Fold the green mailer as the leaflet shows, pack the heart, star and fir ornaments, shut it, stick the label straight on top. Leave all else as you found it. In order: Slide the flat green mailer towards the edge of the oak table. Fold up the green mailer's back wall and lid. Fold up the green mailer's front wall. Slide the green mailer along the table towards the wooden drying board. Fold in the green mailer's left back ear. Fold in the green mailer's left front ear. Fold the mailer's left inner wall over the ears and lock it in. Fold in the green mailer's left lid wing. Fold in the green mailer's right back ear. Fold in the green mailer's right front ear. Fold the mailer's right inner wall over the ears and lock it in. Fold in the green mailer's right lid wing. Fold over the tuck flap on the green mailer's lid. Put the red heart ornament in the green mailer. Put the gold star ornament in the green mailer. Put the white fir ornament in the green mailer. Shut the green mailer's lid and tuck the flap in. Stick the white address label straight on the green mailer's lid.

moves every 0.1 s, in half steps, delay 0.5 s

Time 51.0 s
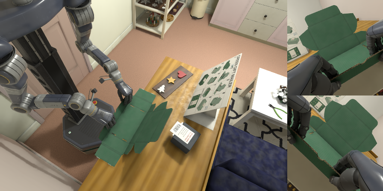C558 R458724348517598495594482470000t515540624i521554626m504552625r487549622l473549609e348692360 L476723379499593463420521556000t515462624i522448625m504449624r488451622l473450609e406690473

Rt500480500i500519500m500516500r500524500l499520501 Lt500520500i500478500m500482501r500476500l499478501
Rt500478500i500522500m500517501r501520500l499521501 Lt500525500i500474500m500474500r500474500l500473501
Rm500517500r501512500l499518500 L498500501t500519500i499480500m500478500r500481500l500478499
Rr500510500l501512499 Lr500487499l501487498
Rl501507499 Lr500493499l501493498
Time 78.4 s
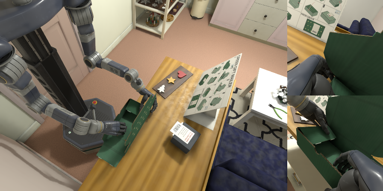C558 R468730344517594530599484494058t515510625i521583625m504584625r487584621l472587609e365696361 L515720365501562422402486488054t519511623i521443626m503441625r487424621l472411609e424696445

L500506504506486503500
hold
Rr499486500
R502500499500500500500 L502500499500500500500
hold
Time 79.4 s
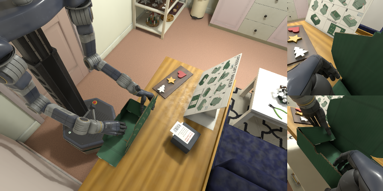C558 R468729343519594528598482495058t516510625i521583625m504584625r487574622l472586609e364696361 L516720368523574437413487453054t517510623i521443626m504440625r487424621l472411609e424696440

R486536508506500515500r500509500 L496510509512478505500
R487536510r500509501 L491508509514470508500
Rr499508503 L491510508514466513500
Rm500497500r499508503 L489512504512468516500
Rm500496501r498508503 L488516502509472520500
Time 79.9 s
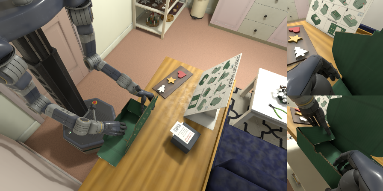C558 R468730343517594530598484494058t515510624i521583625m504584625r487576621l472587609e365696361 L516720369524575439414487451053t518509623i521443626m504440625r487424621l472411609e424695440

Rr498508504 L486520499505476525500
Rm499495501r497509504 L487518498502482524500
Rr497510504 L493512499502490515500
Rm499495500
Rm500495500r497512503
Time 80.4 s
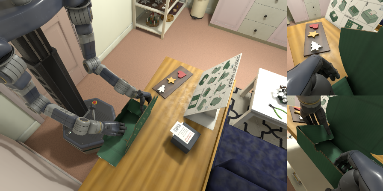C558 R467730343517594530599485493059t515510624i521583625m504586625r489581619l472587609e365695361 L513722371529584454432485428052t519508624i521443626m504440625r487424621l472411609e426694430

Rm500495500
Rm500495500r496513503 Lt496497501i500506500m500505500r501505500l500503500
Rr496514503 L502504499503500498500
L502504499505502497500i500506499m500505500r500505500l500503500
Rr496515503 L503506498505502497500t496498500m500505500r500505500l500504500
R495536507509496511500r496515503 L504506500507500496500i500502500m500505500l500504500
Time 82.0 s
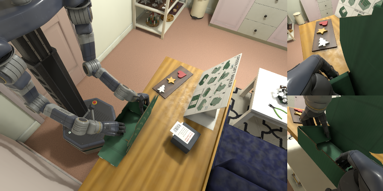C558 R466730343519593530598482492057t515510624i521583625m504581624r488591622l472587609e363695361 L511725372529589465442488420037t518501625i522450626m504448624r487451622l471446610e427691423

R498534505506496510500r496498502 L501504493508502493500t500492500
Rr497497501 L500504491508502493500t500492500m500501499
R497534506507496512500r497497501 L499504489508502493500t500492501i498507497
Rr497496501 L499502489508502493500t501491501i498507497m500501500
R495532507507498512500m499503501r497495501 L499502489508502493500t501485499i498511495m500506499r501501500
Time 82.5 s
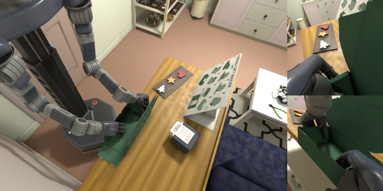C558 R466730343521593531598481492058t515510624i521583625m504583625r487591622l472587609e363695362 L511725372534590471442496419029t517496626i521453625m504450624r487453621l472451609e427691423

R494534506509498511500r497494501 L500504491506502494500t502475495m500508499
Rr498493501 L500504491506502494500t502475495i499512494
R494534506506496510500r498492501 L500504491504502495500t503474494i499514493m501506498
Rr498491501 Lt502476495i499516492
R494532506505498513500r498491501 L501502493t502477495r500501499
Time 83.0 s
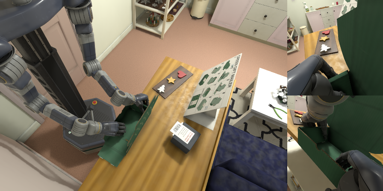C558 R467730343522593531598479493058t515510624i521583625m504583625r487589622l472587609e363695362 L511725372540589478442506419023t517491626i521454624m504451623r488455621l472451609e427691422

Rm499504501r499490501 L501502493500502500500t502478495i497517491m501506497
Rm499505501r499489501 Lt503480495m501506497
Rr499489501 Lt503481495i497516492m501506497
Rr499488501 L498500492499500498500t503481495i498511495
Rr499488501 L498502492502502487500t503480494i498512494m500506496
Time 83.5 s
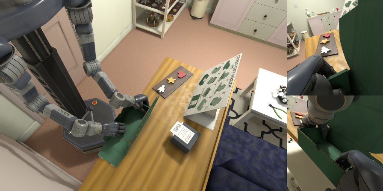C558 R467731343524592532597477493057t515510624i521583625m504582625r487589621l472587609e362695362 L512725372544588482442512420011t517480624i521453624m504455624r488455621l472451609e427691422

Rm500502501r499487501 L498506492504504475500t503484495i498510495
Rm500501501r499487501 L499508494504506470500t503489497i498508496m500505497r500499500
Rr499486501 L502514495503506473500t503492498i499507497m499504498r500499501
Rm500500501r499485501 L502520495503502485500t502494499i500506498r499498501
Rm500499500r500484501 L503528496t503495499i500507497m498503499
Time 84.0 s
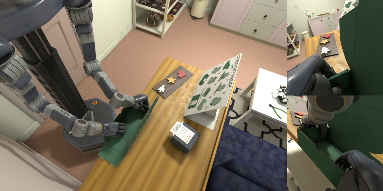C558 R467731343523592531597478493059t515510624i521583625m503586625r487588621l472587609e362695362 L512725372545587482442514420004t517475623i522455624m505457624r488456620l472451609e427691422

Rr500483501 L504536495t498495499m499500500
Rm501498499r500483500 L503542496
Rr500482500 L503542496t498496499i500506497
Rr500481499 Lt498497500m500501500
Rm500499500r500480499
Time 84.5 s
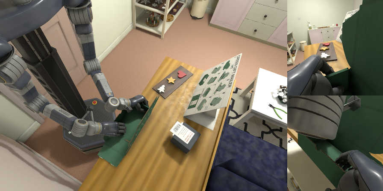C558 R467730343523592531597478493059t515510624i521583625m504586626r487588622l472587609e363695362 L512725372561578485444529423005t518475623i520454624m506457623r488455621l472451609e426692426

hold
Rr500480499 L505504497500500500500t498498500
Rr500479498
Li498506498
Rr499480499 Lt499494499i499503499
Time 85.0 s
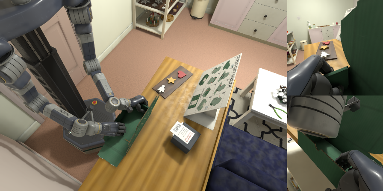C558 R467730343524592531597477493058t515510624i521583625m504584625r487588622l472587609e363695362 L512726372559580485443527423005t518475623i522453624m505456624r487454621l471451609e427692425

hold
Lt499495499
hold
L500500500500500500500
hold
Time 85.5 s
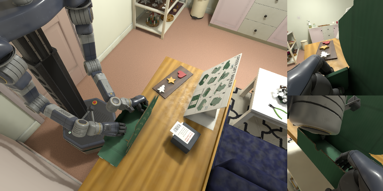C558 R468731343524592531597477493058t515510624i521583625m504583625r488585621l472587609e363695362 L512726372557581485443527423006t517477624i521455624m505457624r487454621l472451609e427692425

Rr499479499
hold
Lt500495499
Lt500498500i500502499
Lt500501500i500499500
Lt500502500i500498501m500498500r500498500l500498500
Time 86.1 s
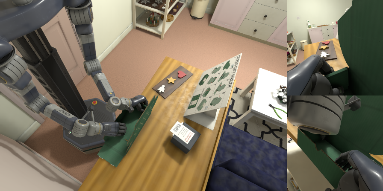C558 R468730343523592531597477494058t515510624i521583625m504583625r488585621l472587609e363695362 L512726372557581485442527423006t517477624i521454624m505457624r487454621l472451609e427692425

Lt500503500i500497501m500496500r500496500l500496500
Lt500504499i500495501m500495500r500495500l499495500
Rr500480498 Lt499507500i501483502m500487501r500489500l499486501
Lt499506500i500472499m500477502r499478501l500482501
Lt498502501i500478499m500481501r500482501l500487500
L500502500t499497501i500490499m500488501l501491500
Lt499494501
Lt499493500r500499500l501497500
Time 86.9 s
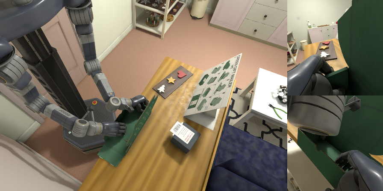C558 R468730343523592531597477494058t515510624i521583625m504583625r487584622l472587609e363695362 L512726372557581485442527423013t517481623i521453625m505452623r487450621l472447609e427692425

Lt500494500
hold
Lt500497500
hold
L496506497494498501500t500497500
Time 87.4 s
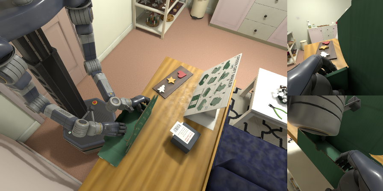C558 R468730343523592531597477494058t515510624i521583625m504583625r488584621l472587609e363695362 L512726372557581485442527423036t515481625i521429625m504431625r487430622l472428610e427692425

L489514492486494503500
L480502497481496511500
Rr500480499 L473476508479500519500
L475450521487510518500t500501500
Rr499482500 L478438526502522515500
L487446526509530509500
L497460523509536504500
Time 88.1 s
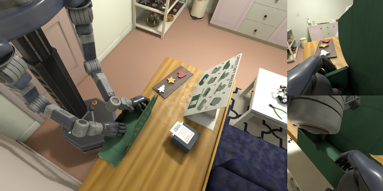C558 R468730343523592531597477494058t515510624i521583625m504583625r488584621l472587609e363695362 L511727371556581482443522421031t515476625i521430625m504431625r487430622l472428609e426692425

Rr499482499 L507472521505536502500
L514482517503536498500
Rr499483499 L517488514502536495500
L519492513502536495500
R484526509 L520494512502538495500
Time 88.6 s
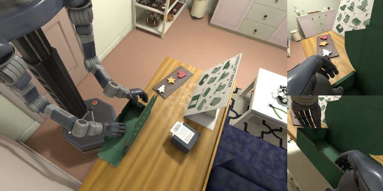C558 R468730343524592531597477494058t515510624i521583625m504583625r488583622l472587609e363695362 L505715376538588471429507430031t515476625i521430625m504431625r487430622l472428609e424695434

R484514509r500484499 L519494510500538496500
R488500507 L518494511500536496500
R491486505 L516494512501536493500
R494484515500508512500t500500501r500493500 L514492513501536493500
R500488530490520515500r500507501 L514492513500536496500
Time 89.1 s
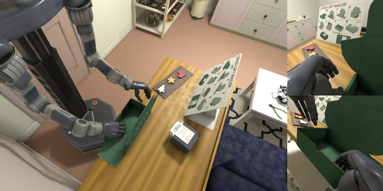C558 R468730343524592531597477494058t515510624i521583625m504583625r487583622l472587609e363695362 L508710380528588462410511459031t515477625i521430625m504431625r487430622l472428609e423696446

R502496540485526518500r500512501 L513492511500538496500
R503498542484528516500r500513500 L513494511501538493500
R504500539484530516500r500509500 L515494510501538493500
R505502538482530517500 L515494510502538495500
R505500538482528517500 L512494509502536495500
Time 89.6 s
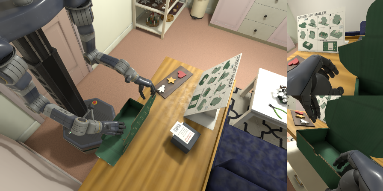C558 R466728345517593532598484492058t515510624i521583625m504583625r487568621l472587609e363695362 L513709383517587454402516493031t515477625i521430625m504431625r487430622l472428609e421696452

R504502537482528517500 L510494510500536496500
R500502532485524513500 L510492510500538496500
R489500529489518509500 L510492510501538493500
R479500523496510505500 L509494509501536493500e548488455
R474500519 L508494509502534495500
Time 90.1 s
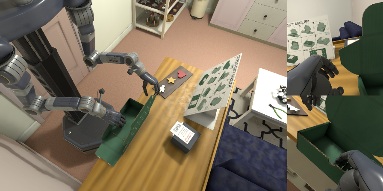C558 R467728355508599513594497467058t515510625i521583625m504583625r487583622l472587609e362695359 L516707385504587451406520528031t515477625i521430625m504431625r487430622l472428609e423696446

R491498509503496501500 L504494507501526497500
R524496498510490501500l500499500
R550492490517486502500
R560490492523482503500
R547500494519484501500
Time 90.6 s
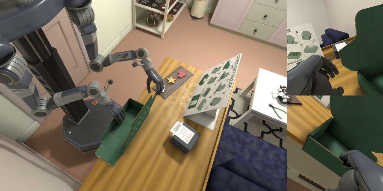C558 R465728363499600501587502450058t515510625i521583625m504583625r487584622l472587609e369696357 L520705388492587452422525558031t515477625i521430625m504431625r487430622l472428609e433694435

R523516496511492499500
R504528500
R497532502500498500500
R493534504m500504501
Rm500506502r500503501
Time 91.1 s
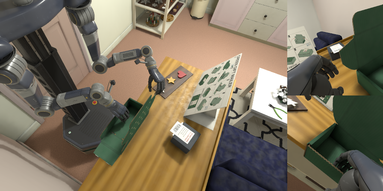C558 R473727364496599512591509460058t515510625i521583625m504583625r487584622l472585609e376696357 L520704389487587453430526567031t515477625i521430625m504431625r487430622l472428609e438693431

R490532503m500507503r500504501
Rm500508503r500505501
Rm500510504r500506502
R490530503505500509500m499511504r500507502
Rm499512504r501508502
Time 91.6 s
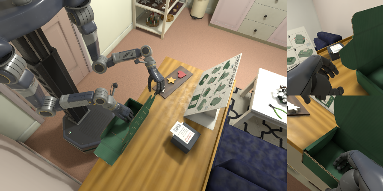C558 R477729363499599515593507464056t515510625i521583625m504579623r487581621l472586609e378696357 L520704389487587453430526567031t515477625i521430625m504431625r487430622l472428609e438693431

Rm499513504 L504498500
Rm499514504r501509501
Rm499515504
Rm499516504r500509501
Rm499517504
Rr500509501 L506502494501500502500
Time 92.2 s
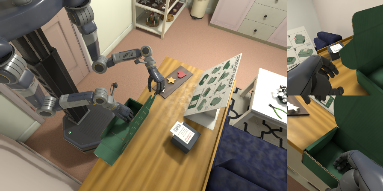C558 R477729363499599514593506463056t515510625i521583625m504579623r487581621l472586609e378696357 L520704389487587453430526566031t515477625i521430625m504431625r487430622l472428609e438693431

R492532502m500518504 L519500480500500512500
Rm500519504 L535498464499500523500
Rm500519504 L547496453500502532500
L550496449499502535500
Rm500520503 L541496447497504536500
Rr499506501 L528498448495510532500
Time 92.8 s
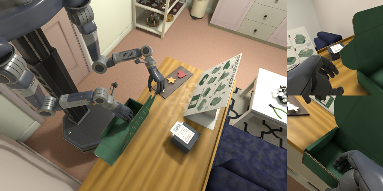C558 R477729363500599514593506463056t515510625i521583625m504580624r488584622l472586609e377696357 L520704389487587453430525567031t515477625i521430625m504431625r487430622l472428609e439692431

Rm500521503 L504502450491520525500
L479506459487524519500
Rm501522503 L461506483491516512500
Rr499505500 L448506506493506508500
Rm501523503 L441510510492496507500
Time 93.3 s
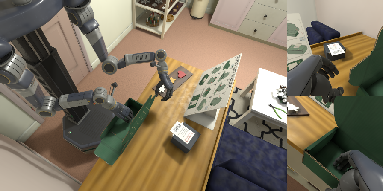C558 R477729363500599514593506463056t515510625i521583625m504580624r488585622l472586609e377696357 L530702377461579452427505568031t515477625i521430625m504431625r487430622l472428609e458682420

Rr498505500 L442512503491486509500
L450506484487480514500
Rm501524502 L461500467484478516500e436524497
Rr499503501 L475498459485476515500t503503501
Rm502525502r499502501 L487498461488476511500t504503501
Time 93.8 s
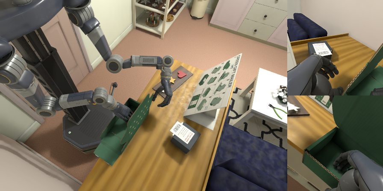C558 R477729363500599514593506463056t515510625i521583625m504580624r488585622l472586609e377696357 L522703370442567454438500578030t515476624i521430625m504431625r487430622l472428609e462678419

L496500477492486507500t505502500
Rr499500500
Rr499499500 L502502495t505501500
Lt504500500
Rm501520503r500499501
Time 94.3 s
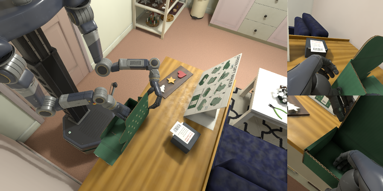C558 R477729363499599514593506463057t515510625i521583625m504581624r487587622l472586609e377696357 L511703365445554436425501566031t512476624i521430625m504431625r487430622l472428609e445687419

Rm501519503r500498501 Lt503499500
Lt502500500i500502500m500504500r500504500l500503500
Rm500518503r500497500 L502502495500498500500t501500500i500504500m500505500r500505500l500505500
Rm500518503r500497500 L501502493499496503500t500500501m499505500r500505500l500505500
Rm500517503r500496500 L500502491499496503500t500500501i500504500m499505500r500505500l500505500
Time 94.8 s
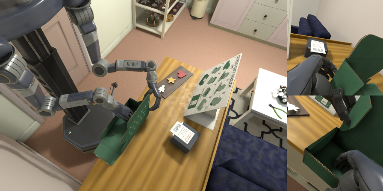C558 R477729363500599514593505463059t515510625i521583625m504585624r487587622l472586609e377696357 L510702362448550431421501561033t515478624i521430625m504431625r487430622l472428609e441688420

L499502489500496500500t501500500i500504500m500505500r500505500l500505500
L500502491500496500500t501500500m500506500r500505500l500506500
Rr500497500 L500502491498496501500i500504501m500506500r500505500l500506500
Rm500516503 L501502490498494501500i500504501m500506500r500505500l500506500
L501504490i500505500m500506500r500505500l500506500
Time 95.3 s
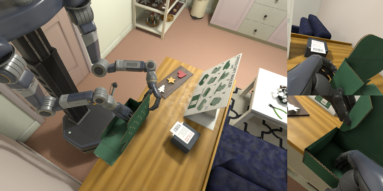C558 R477729363500599514593505463059t515510625i521583625m504584624r487586622l472586609e377696357 L510702362448549430420500560029t515478625i521433625m504436626r487435622l472433609e441688420

Rm500515504 L500504491498496501500i500507499m500501499r500506500l500506500
Rr501500500 L500504491498496501500i500507499r500506500
L499504489498496501500
Rm500515504r500501500 L499502489498496501500i500505500r500500499
Rm500515504r500502500 Lt501488498i499502499m500501500r501503499l500501500
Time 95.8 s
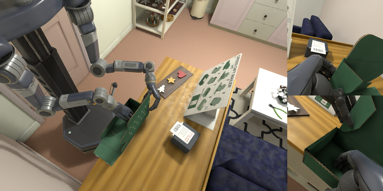C558 R477729363500599514593505463058t515510625i521583625m504584624r487582622l472586609e377696357 L510703360451549428417500556022t514479625i521439626m504444626r487443622l472442610e439689421

Lt503471492i499510495m501506498r501504498
Rm500514504r500501500 L500502496t505457482i498518490m501510495r501506498
Lt505460480i498521488m501510494r501508496
Lt505464482i498522488m500510495r501508496l501501500
Lt503471487i498519491m500508497r501507497l500502500
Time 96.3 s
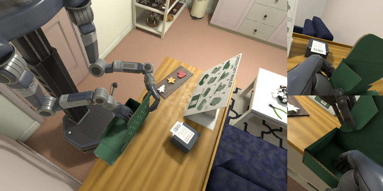C558 R477729363500599514593505463058t515510625i521583625m504583624r488583622l472586609e377696357 L510703358453547426416501554018t514479625i522447626m504444625r487447622l472447609e437689421

Rm499514504 L504500507t501489496i499507497m500503499r501502499l500501500
L506500515503502501500t500501500i501499500m501499500r500499500l500498500
L509500520504504500500t500502500i501498500m501498500r500498500l500496500
Rm499513504 L512500525503504498500t500503499i501497499m500497499r500497500l500495500
L513498527503504498500t500502499i500497499m500496499r500497500l500495500
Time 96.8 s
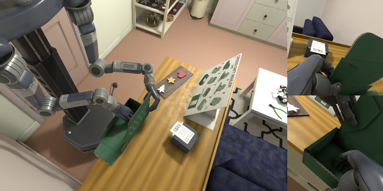C558 R477729363500599515593505463058t515510625i521583625m504583624r488584622l472586609e377696357 L510703358453547425416501554001t515465622i521449624m504449623r487449621l472448610e437689421

Rm499512504 L515496531505504497500t500501499r500498499l500497500
L519492538509506495500i500499500
L523488545511506491500
L518484552518504488500t500498500i500501500
Rm499512504 L504482557526500481500t500497501i500495501m500495501r500493501l500494500
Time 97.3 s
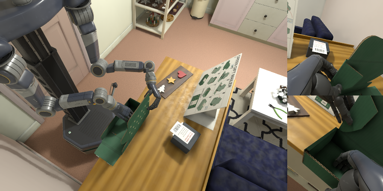C558 R478729363500599515593505464058t515510625i521583625m504584625r488584622l472586609e377696357 L511703362451549428417501556011t515471623i522445624m504445624r487445622l472444610e439689421

L492482555529498479500t500499502i500494501m500494502r501491501l499491500
Rm499512504 L482486549529500479500i499494501l500493500
L471490539528502477500t500501501l501496500
L462494530528506477500m500499500
R488522502m500511504 L454498521526510476500t500501500i500499500m500499500
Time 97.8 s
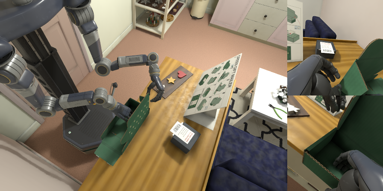C558 R478729363500599515593505463058t515510625i521583625m504583625r488584622l472586609e377696357 L515700375453562437420500560012t515470622i522443624m504443624r487444621l472442610e445688422

R488506502 L448502513526514476500
R488490502 L445504508526516476500
R492470502m500507502 L442504507524516477500
R496440500m500501500 L440504508524516477500
R493420495m500492497 L439504509524516477500
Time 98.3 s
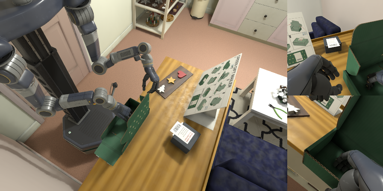C558 R478729363500599515593505463058t515510625i521583625m504584625r488584622l472586609e377696357 L508698387469585458421502561018t515470624i521437625m504437625r488435622l473433610e439691428

R481430474500510496500m500491497 L436506501524518477500
R472452449501520490500 L435510486523520480500
R464478435502528487500m500497499 L439514456516522491500
R462494427500530484500 L450520427511522503500
R462500425498532485500 L467524413508526509500
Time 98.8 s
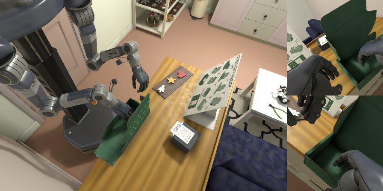C558 R476719363496599516593510464063t515510625i521583625m504592628r488584622l472586609e380696357 L494699391486598484431502573019t515470624i521436625m504436625r488435622l473433610e428695439

R462500425500532484500 L483526409506528510500
R464500428500532484500 L501532419507532508500e523488427
R464500428500532484500 L515540432507534505500
R469502424500530484500 L517562456507532505500
R476506420503528485500 L515584482508528502500
